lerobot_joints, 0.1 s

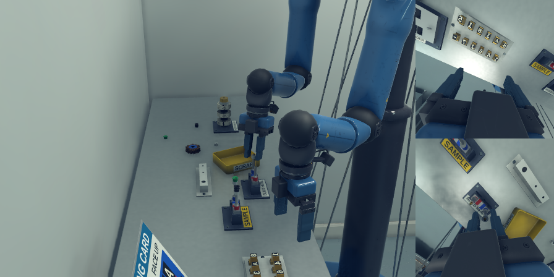R joints -40 -2 112 0 -100 0, 363 27 113, 13 11 -99, 65 -76 0, 27. L joints 29 13 101 0 -114 -29, 451 420 149, 0 0 -100, 0 -100 0, 94. Torso joints 841. Base. Camera 886 1144 735, -29 -86 -42, -94 33 -2
{"right_j1.pos": -40.4, "right_j2.pos": -2.2, "right_j3.pos": 111.8, "right_j4.pos": 0.3, "right_j5.pos": -99.9, "right_j6.pos": -0.2, "right_grip.pos": 28, "left_j1.pos": 28.9, "left_j2.pos": 12.9, "left_j3.pos": 100.6, "left_j4.pos": 0.0, "left_j5.pos": -113.5, "left_j6.pos": -28.9, "left_grip.pos": 100, "t1.pos": 840.6, "forward.pos": 0.0, "left.pos": 0.0, "turn_left.pos": 0.0}

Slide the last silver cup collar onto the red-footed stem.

{"right_j1.pos": -40.5, "right_j2.pos": -2.1, "right_j3.pos": 112.7, "right_j4.pos": 0.1, "right_j5.pos": -100.6, "right_j6.pos": -0.2, "right_grip.pos": 28, "left_j1.pos": 28.9, "left_j2.pos": 12.9, "left_j3.pos": 100.6, "left_j4.pos": 0.0, "left_j5.pos": -113.5, "left_j6.pos": -28.9, "left_grip.pos": 100, "t1.pos": 840.7, "forward.pos": -0.1, "left.pos": 0.0, "turn_left.pos": 0.0}
